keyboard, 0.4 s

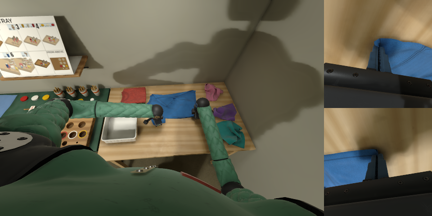R 266 878 494, 1 99 12, -4 12 -99, 2. L -42 877 438, -3 99 11, -34 -12 93, 3. Base. Camera 1678, 0 84 55, 100 0 0

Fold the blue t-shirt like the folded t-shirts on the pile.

R> d11 r5 s25 i3 q2 x2 L> d13 r4 s41 i4 q3 j2 z3
